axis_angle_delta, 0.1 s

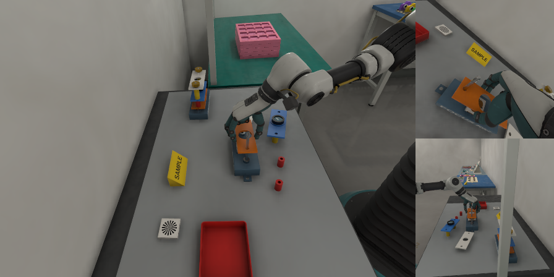R 539 -467 88, 0 0 -100, 80 -61 0, 51, tips 15 13 124, 24 79 125, 6 79 125, -10 40 59, -21 40 54. Base. Camera 898 -111 538, -39 -63 -67, -81 58 -7

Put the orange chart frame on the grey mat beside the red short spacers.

position: 0.0 0.0 4.4; rotation: 0.43 0.74 0.51 0.1; gripper: 3.7; thumb: 0.1 1.5 -0.2; index: -0.1 -0.7 -0.1; middle: 0.0 -0.8 -0.2; ring: 0.0 0.1 -0.1; little: 0.0 0.1 -0.1
base: 0.0 0.0 0.0
